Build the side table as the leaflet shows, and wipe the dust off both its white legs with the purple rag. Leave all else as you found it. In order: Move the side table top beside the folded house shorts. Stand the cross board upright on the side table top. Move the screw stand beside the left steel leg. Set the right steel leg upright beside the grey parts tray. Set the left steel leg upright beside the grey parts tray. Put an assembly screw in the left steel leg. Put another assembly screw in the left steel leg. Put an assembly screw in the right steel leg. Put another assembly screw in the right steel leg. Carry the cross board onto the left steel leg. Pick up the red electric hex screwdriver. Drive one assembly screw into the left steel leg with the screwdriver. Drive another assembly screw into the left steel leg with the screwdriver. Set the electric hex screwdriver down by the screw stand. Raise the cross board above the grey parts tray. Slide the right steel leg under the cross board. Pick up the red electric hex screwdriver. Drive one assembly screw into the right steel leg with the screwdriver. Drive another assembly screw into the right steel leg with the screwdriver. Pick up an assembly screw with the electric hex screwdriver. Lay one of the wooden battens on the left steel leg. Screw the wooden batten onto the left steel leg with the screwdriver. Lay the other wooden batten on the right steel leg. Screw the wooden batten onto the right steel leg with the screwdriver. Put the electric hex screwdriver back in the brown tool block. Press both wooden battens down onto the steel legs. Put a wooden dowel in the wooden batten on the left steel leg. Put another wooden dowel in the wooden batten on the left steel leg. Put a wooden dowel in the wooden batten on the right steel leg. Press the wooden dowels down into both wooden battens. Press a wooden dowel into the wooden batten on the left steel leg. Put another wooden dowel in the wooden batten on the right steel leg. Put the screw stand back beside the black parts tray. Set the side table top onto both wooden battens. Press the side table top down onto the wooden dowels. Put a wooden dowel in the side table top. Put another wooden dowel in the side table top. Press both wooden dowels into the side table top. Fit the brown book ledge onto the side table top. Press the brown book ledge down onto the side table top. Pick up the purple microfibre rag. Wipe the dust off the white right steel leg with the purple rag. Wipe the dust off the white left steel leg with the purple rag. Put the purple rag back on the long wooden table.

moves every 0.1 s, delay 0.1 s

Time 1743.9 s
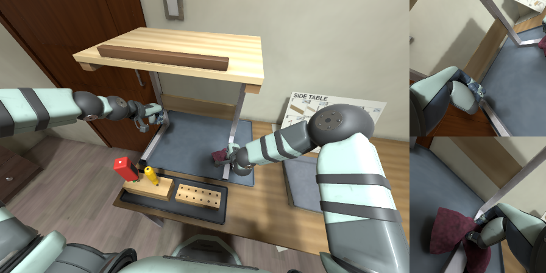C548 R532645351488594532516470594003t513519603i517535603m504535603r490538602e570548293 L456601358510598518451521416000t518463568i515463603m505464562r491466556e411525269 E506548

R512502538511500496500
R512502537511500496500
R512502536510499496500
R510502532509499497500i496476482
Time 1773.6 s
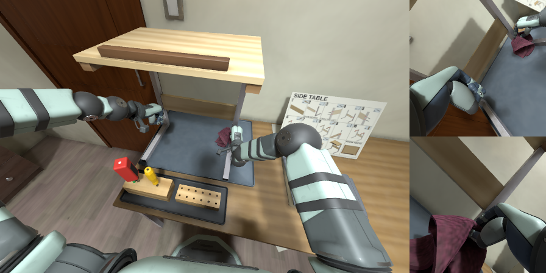C548 R540635381502557582509418557002t515522603i518537604m504535604r489539602e562565298 L456602358510598518451521416000t518463568i515463603m505464562r491466556e411525269 E506548

R502495500501500500500
R502511501499501500500
R502521501497501500500
R502522501496501500500
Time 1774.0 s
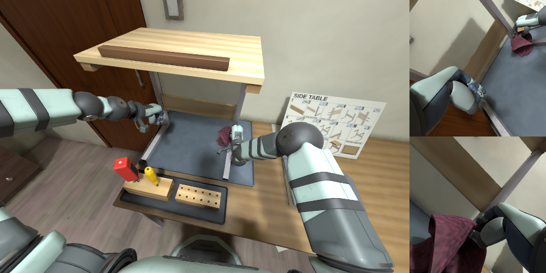C548 R541636382503558581510419558002t515522603i518537604m504535604r489539602e562565299 L456602358510598518451521416000t518463568i515463603m505464562r491466556e411525269 E506548

R502511500
R502498499501500500500
R502484499504499500500
R502476499505499500500
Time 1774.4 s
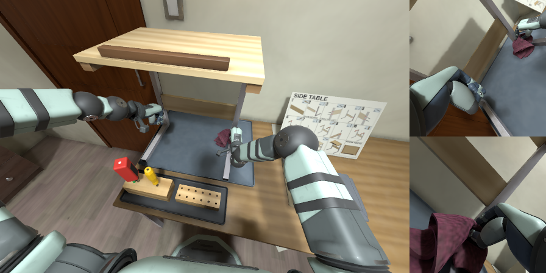C549 R541637381503558581509419558002t515522603i518537604m504535604r489539602e562565298 L456602358510598518451521416000t518463568i515463603m505464562r491466556e411525268 E506548

R502479499504499500500
R502489499
R502505500499500500500
R502518500496501501500
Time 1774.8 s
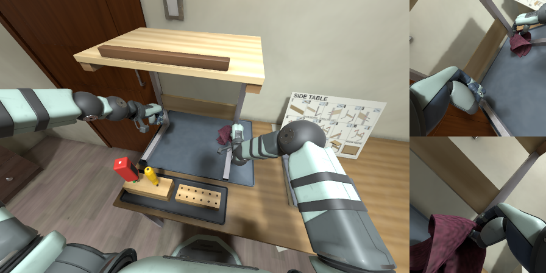C548 R541633382502557582509418556002t515522603i518537604m504535604r489539602e562563298 L456602358510598518451521416000t518463568i515463603m505464562r491466556e411525269 E506548

R503521499495501502500
R505517496494500504500
R508506492492499508500
R511495487490497512500
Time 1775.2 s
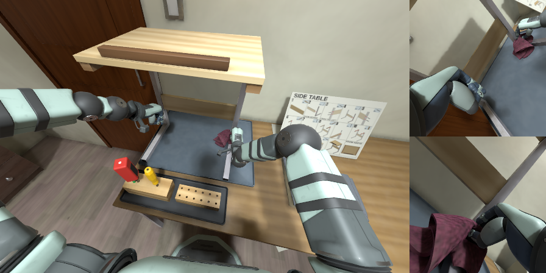C549 R541640380500563578513423563002t515522603i518537604m504535604r489539602e563565298 L456602358510598518451521416000t518463568i515463603m505464562r491466556e411525268 E506548

R512489484490496514500
R512488483490495514500t505543475
R513491486489494514500
R513495489489493514500
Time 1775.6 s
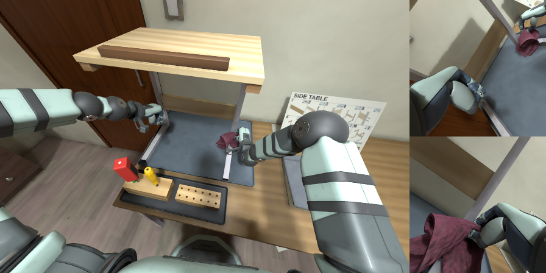C548 R546635374479573565525440576002t514521603i518537604m504535604r489539602e566550294 L456602358510598518451521416000t518463568i515463603m505464562r491466556e411525268 E506548

R513500493489492515500
R514503496490491514500
R515504497490491514500
R514505496490491514500
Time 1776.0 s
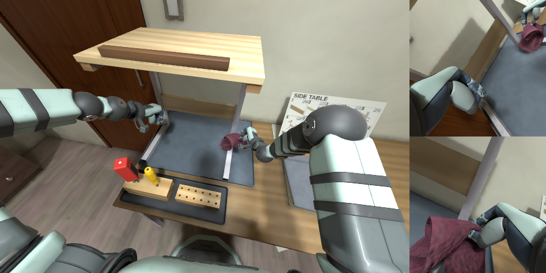C548 R551635372460576552527456586002t514521603i518537603m504535604r489539602e568548293 L456602358510598518451521416000t518463568i515463603m505464562r491466556e411525268 E506548

R513505497490492513500
R512504497491492512500
R509503497494494508500
R505502497497497504500
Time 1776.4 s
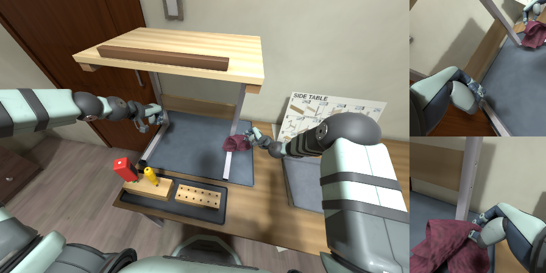C549 R555637371440572535523473594002t514521603i518536603m504535604r489539602e579553293 L456602358510598518451521416000t518463568i515463603m505464562r491466556e410525268 E506548

hold
hold
hold
R501501497
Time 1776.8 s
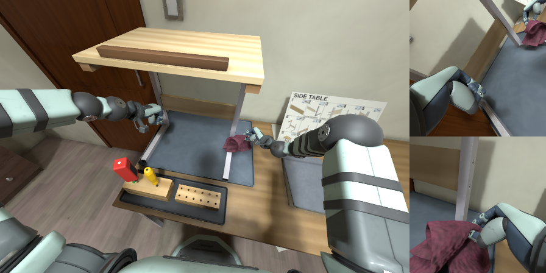C549 R555637371439572534523474594002t514521603i518536603m504535604r489539602e579553292 L456602358510598518451521416000t518463568i515463603m505464562r491466556e410525268 E506548

hold
hold
hold
R500503498
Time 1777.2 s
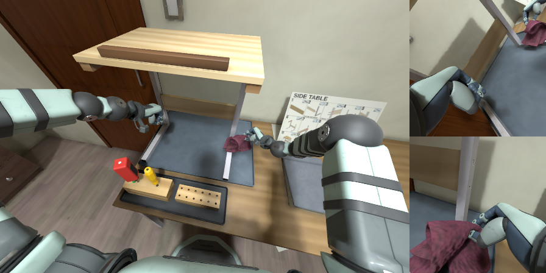C549 R555637371439571534523474594002t514521603i518536603m504535604r489539602e580553293 L456602358510598518451521416000t518463568i515463603m505464562r491466556e411525268 E506548

R498505499
R494511501
R491516503
R489519505
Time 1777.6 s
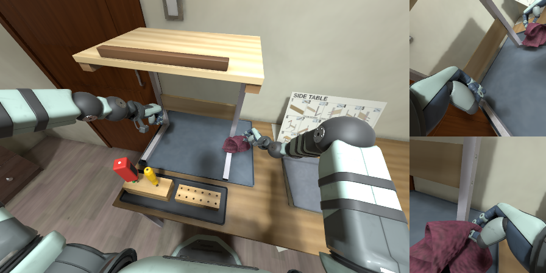C549 R553641372439572534523475594002t514521603i518536603m504535604r489539602e578557294 L456602358510598518451521416000t518463568i515463603m505464562r491466556e411525268 E506548

R489520506
R492517509501501500500
R497512513
R501507518501501499500
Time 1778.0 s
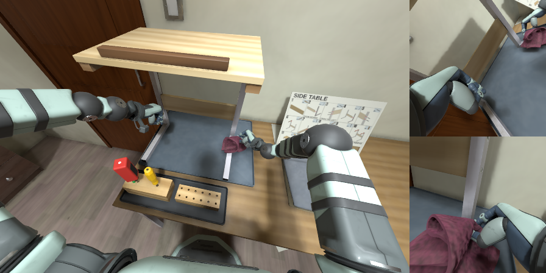C548 R549648378439571536524473593002t514521603i518536603m504535604r489539602e576565297 L456602358510598518451521416000t518463568i515463603m505464562r491466556e411525268 E506548

R503505520501501498500
R503504520501501499500
R503504518501501499500i496475482
R500503509
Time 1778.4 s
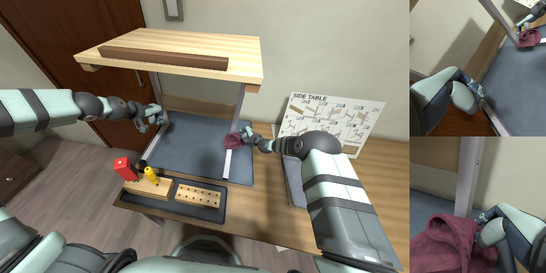C548 R551649387441572538525472593002t514521603i517536603m504535604r489539602e575571298 L456602359510598518451521416000t518463568i515463603m505464562r491466556e411525269 E506548

R496502496
R494501483500499500500i496475481
R492501475499498501500
R492501477
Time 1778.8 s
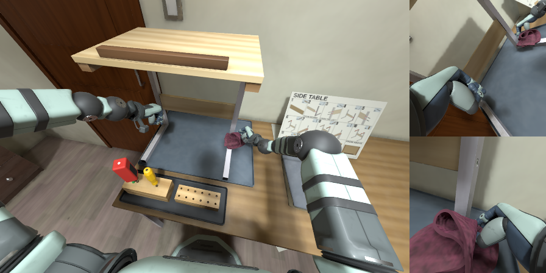C549 R549649382440571537525472593002t514521603i517536603m504535604r489539602e575568296 L456602358510598518451521416000t518463568i515463603m505464562r491466556e410525268 E506548

R495502484499498500500
R498503498
R502503511500500499500
R504502517501501499500
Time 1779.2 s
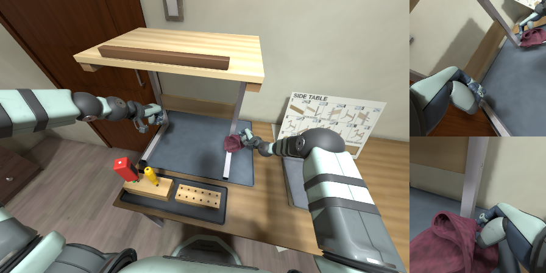C548 R550649383441572537525473593002t514521603i517536603m504535604r489539602e576568297 L456602358510598518451521416000t518463568i515463603m505464562r491466556e411525269 E506548

R504502517501501499500
R501502506
R497501493500499500500
R493501479499498501500
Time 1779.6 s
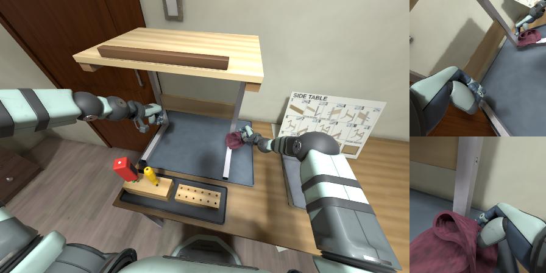C549 R551649386441572537525472593002t514521603i517536603m504535604r489539602e575570297 L456602358510598518451521416000t518463568i515463603m505464562r491466556e410525268 E506548

R490501466498497501500
R489502459498496501500
R488503458497495501500
R489503458497495502500
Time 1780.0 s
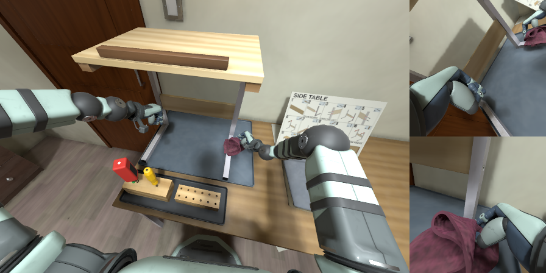C549 R547649371438571533522475594002t514521603i517536603m504535604r489539602e575563296 L456602358510598518451521416000t518463568i515463603m505464562r491466556e410525268 E506548

R489503458497495502500
R490504458497496502500
R490504458497496502500
R490505457497495502500
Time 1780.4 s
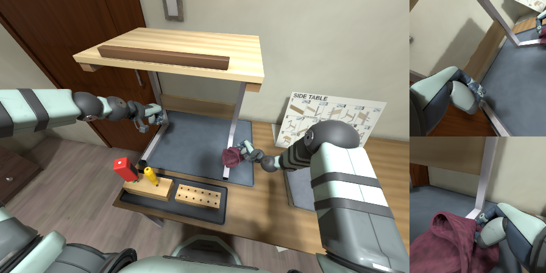C548 R543649354435571528518479596002t514521603i517536603m504535604r489539602e576559295 L456602358510598518451521416000t518463568i515463603m505464562r491466556e410525268 E506548

R489504457497495501500
R489504457496495501500
R489504456496495502500
R490504456497495502500
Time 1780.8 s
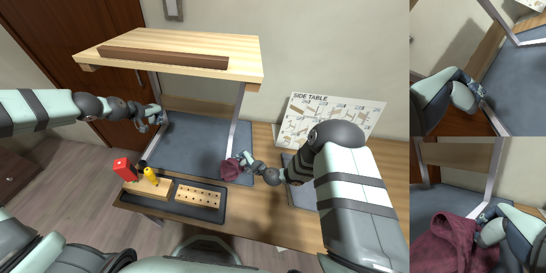C548 R538649338432571521513484598002t514521603i517536603m504535604r489539602e578559295 L456602358510598518451521416000t518463568i515463603m505464562r491466556e410525268 E506548

R490504456497495502500
R490505458497495502500
R491505463497496502500
R494504473498497501500e499503501
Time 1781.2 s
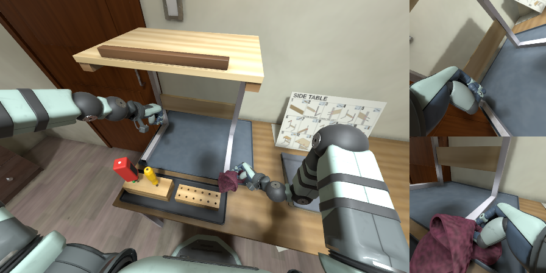C548 R535649322430570515508488599002t514521603i517536603m504535604r489539602e582563294 L456602358510598518451521416000t518463568i515463603m505464562r491466556e410525269 E506548

R496504482498498501500e497500501
R499503489e492498502
hold
hold
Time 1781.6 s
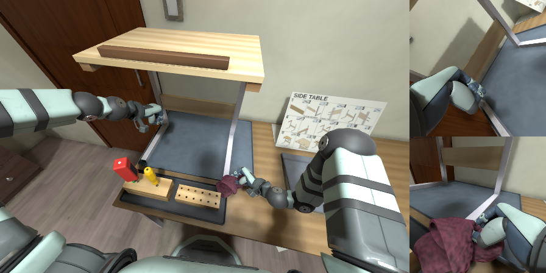C549 R534649319429569513507488599002t514521603i517536603m504536604r489539603e586564293 L456602358510598518451521416000t518463568i515463603m505464562r491466556e410525268 E506548

R499503492
hold
hold
hold
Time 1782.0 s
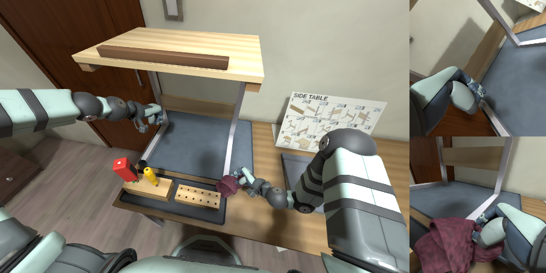C549 R534649319429569513507488599002t514521603i517536603m503536604r489539603e586564293 L456602358510598518451521416000t518463568i515463603m505464562r491466556e410525268 E506548

R500503495
R501504499500499500500
R503503508500500500500i496475482
R505503516501501499500
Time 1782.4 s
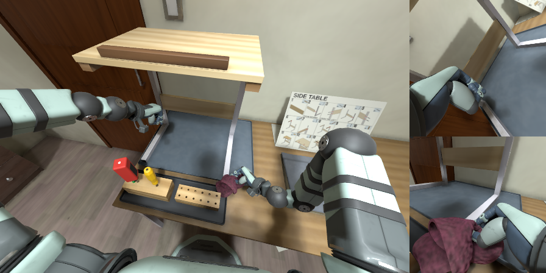C548 R534649320429569513507488599002t514521603i517536603m504535604r489539602e586563293 L456602358510598518451521416000t518463568i515463603m505464562r491466556e410525268 E506548

R506503523
R506502526501502499500
R506501528502502499500
R505502526502502499500
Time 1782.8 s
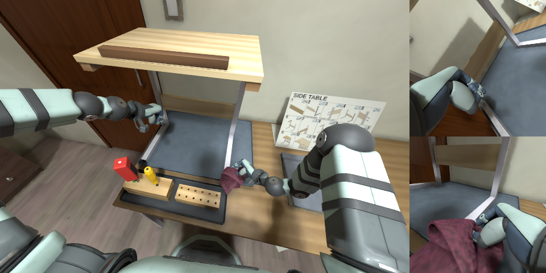C548 R537650333431570517510486598002t514520603i517536603m504535604r490538602e582560294 L456602358510598518451521416000t518463568i515463603m505464562r491466556e411525269 E506548

R503502521
R501501513501501499500
R497502497500499500500
R494502481499498501500
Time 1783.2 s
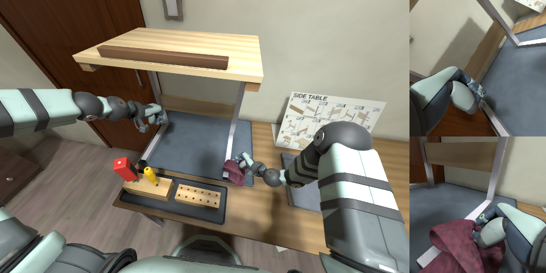C548 R538650339432570519511484598002t514521603i517536603m504535604r490538602e581559294 L456602358510598518451521416000t518463568i515463603m505464562r491466556e410525269 E506548

R491503469498497501500
R490503464498496501500
R491503468498497502500
R493504477498498501500
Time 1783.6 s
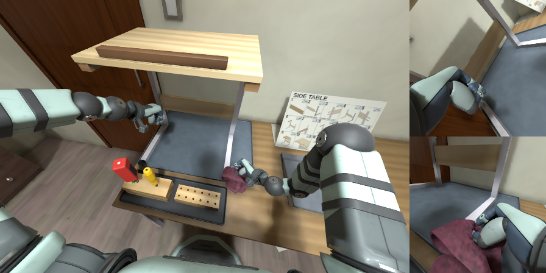C549 R535650327430570515508487599002t514520603i517536603m504535604r489538602e583561293 L456602358510598518451521416000t518463568i515463603m505464562r491466556e410525268 E506548

R497503496499499500500
R502503515501501500500e479496506
R506502530502502499500e476496506
R507502537503503499500
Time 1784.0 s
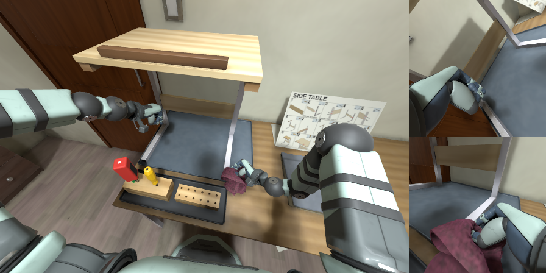C548 R537650334431570517509486599002t514520603i517535603m504535604r489538602e581560295 L456601358510598518451521416000t518463568i515463603m505464562r491466556e410525269 E506548

R508502539503504499500
R508501538503504498500
R507501538503504498500
R507500538503504498500
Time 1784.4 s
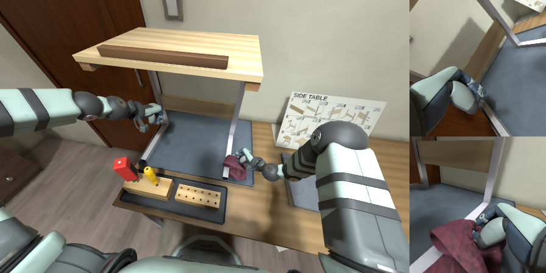C548 R541650351433571523514481597002t514521603i517536603m504535604r489538602e579559295 L456602358510598518451521416000t518463568i515463603m505464562r491466556e410525269 E506548

R508500538503503498500
R508500538503504498500
R508500538503504499500
R508500537504504498500
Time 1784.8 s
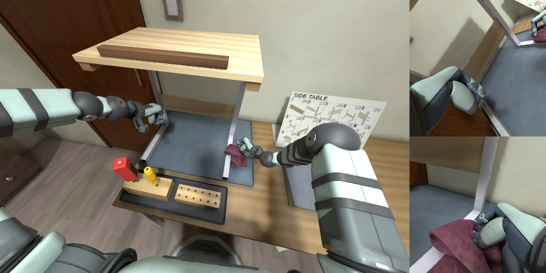C548 R545649368437571530519477595002t514521603i517536603m504535604r489538602e578563296 L456601358510598518451521416000t518463568i515463603m505464562r491466556e410525268 E506548

R507500532503503498500
R505499524502503499500
R500500504501501500500
R495501484500499500500
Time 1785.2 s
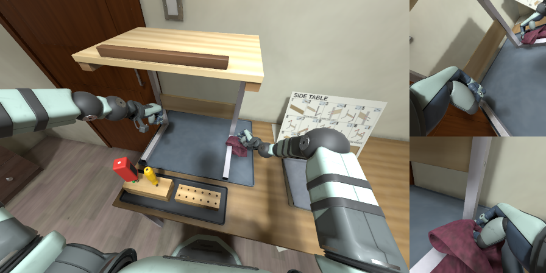C549 R547649378439571534522474594002t514521603i517536603m503536604r489538602e577566296 L456602358510598518451521416000t518463568i515463603m505464562r491466556e410525268 E506548

R492501469499497501500
R489501460498496501500
R488502457497495502500
R489503457497495502500
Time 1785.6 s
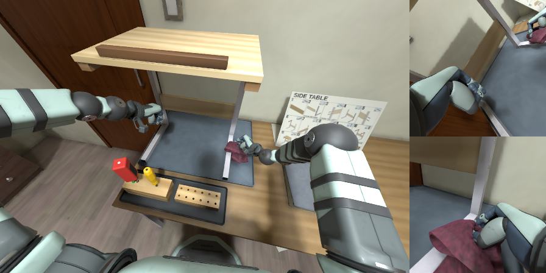C549 R544649364436571529519477596002t514521603i517536603m503536604r489538602e577561295 L456601358510598518451521416000t518463568i515463603m505464562r491466556e410525268 E506548

R489503458497495502500
R489503457496495502500
R488503456496495502500
R488503456497495502500
